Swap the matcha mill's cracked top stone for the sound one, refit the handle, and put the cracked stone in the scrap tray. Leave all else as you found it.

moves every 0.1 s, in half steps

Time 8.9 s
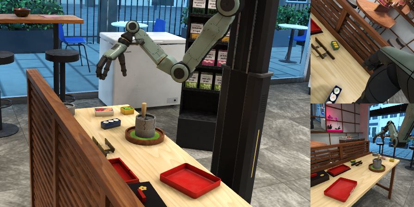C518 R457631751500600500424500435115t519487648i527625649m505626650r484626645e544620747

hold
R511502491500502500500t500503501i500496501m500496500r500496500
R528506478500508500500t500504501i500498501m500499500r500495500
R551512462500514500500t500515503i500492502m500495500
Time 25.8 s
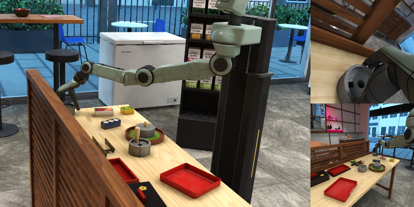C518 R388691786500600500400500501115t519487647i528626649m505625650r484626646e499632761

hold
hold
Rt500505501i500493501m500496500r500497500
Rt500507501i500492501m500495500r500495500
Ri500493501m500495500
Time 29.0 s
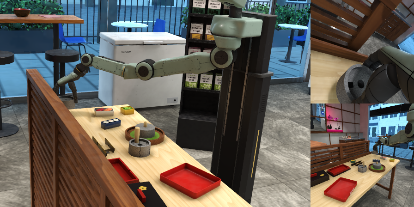C518 R388679787500600500400500501093t520498650i527611650m505610650r484606645e499623761

R502458499e499462498
R502454499e499462498
R502456499e499464498
R502460499e499464498
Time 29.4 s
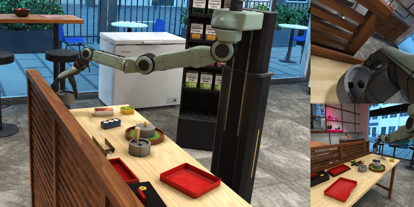C518 R388671786500600500400500501093t519498650i527611650m505610650r484606645e499615761

R502460499e500464500
R502458499e500462500
R502452499e500460500
R502452499e500460500
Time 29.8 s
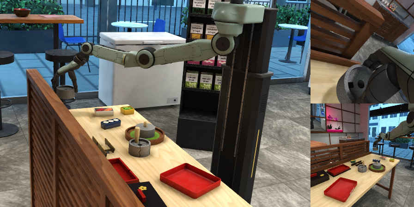C518 R388664786500600500400500501093t519498650i527611650m505610650r484606645e499607761

R502454499e500462500
R502456499e500462500
R502460499e500462500
R502454499t501529502e500460500
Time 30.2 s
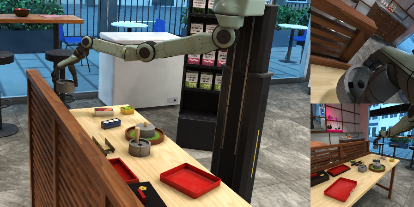C518 R388655786500600500400500501093t519498650i527611650m505610650r484606645e499598761

R502454499e500460500
R502454499e500460500
R503456501e500460500
R503456501e500462500
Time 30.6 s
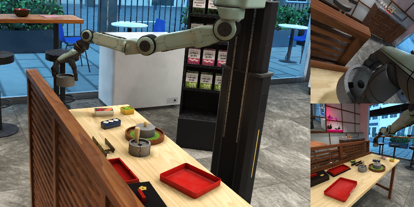C518 R388647786500600500400500501093t519498650i527611650m505610650r484606645e499590761

R502454499e499462498
R502454499e499462498
R502456499e499462498
R502458499e499462498
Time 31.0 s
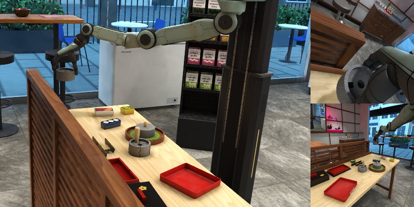C518 R388639786500600500400500501093t519498650i527611650m505610650r484606645e499582761

R502456499e499462498
R502456499e499462498
R502456499t502528502m500489499e499462498
R502456499e499462498
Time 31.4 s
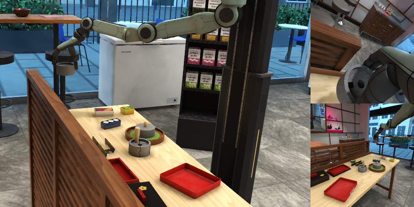C518 R388631786500600500400500501093t519498650i527611650m505610650r484606645e499574761

R502458499e500462500
R502458499e500462500
R502458499e500464500
R502464499e500466500
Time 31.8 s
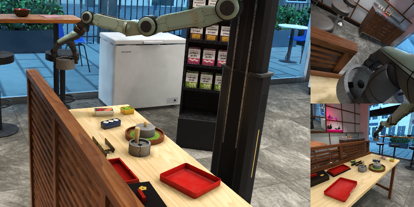C518 R388623786500600500400500501093t520498650i527611650m504610650r484606645e499566761

R502472499e500468500
R502482499e500480500
Re502490499
hold
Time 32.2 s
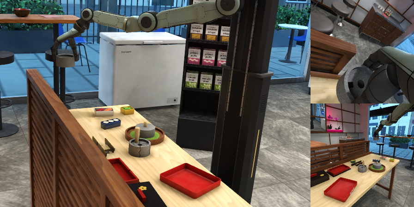C518 R388620786500600500400500501093t520498650i527611650m504610650r484606645e499561761

hold
hold
R516496491
R530502483500498500500t500528501i500479500
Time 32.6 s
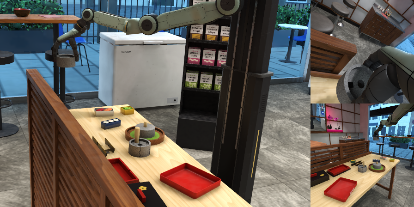C518 R390621785500600500400500501093t520498650i527611650m504610650r484606645e500565761

R540508477500494500500
R545506473500494500500
R551510471500494500500
R554512469500494500500
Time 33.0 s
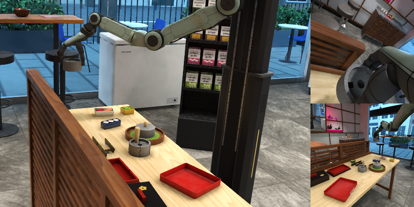C518 R400625780499600500400499497093t519498650i528611650m505610650r484606645e509583757

R565516463499492498500
R573520457499490498500
R582524452499490498500
R588526447499490498500
